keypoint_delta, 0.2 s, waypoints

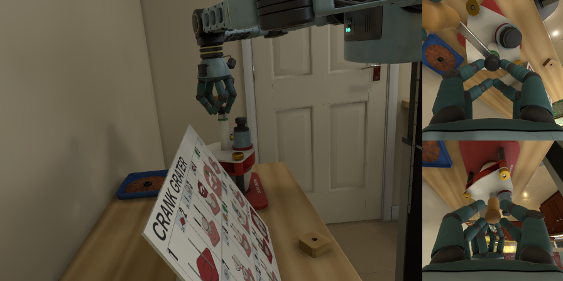R 6 142 979, 4 85 -53, 100 0 7, 23, tips 18 -20 131, 19 20 131, -19 20 131, -19 -20 132. L 0 158 859, 0 100 -1, 74 -1 -67, 21, tips 18 18 131, 19 -19 131, -19 -6 127, -19 6 127. Base. Camera 414, -3 27 96, 99 10 0

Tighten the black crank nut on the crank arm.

R500500500496500500505500501t500500500i500500500m500500500r500501500 L499500503482500506512499493t500487495i500520491m500507496r500493496 B500500500
